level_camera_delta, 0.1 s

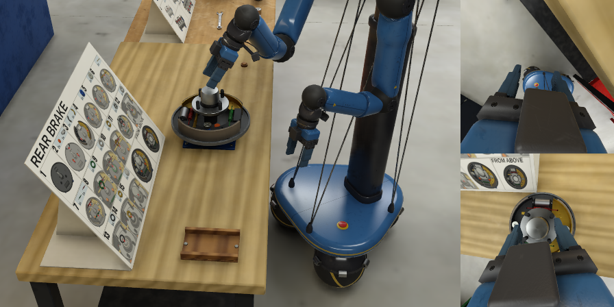R -72 966 1569, -51 85 -13, -18 4 98, 68. L 207 1211 1475, -18 98 -10, -51 0 86, 65. Base. Camera 2038, -1 63 78, 100 1 0

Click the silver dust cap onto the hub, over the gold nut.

R521482535485500509500 L500500501500500500500 B500500500
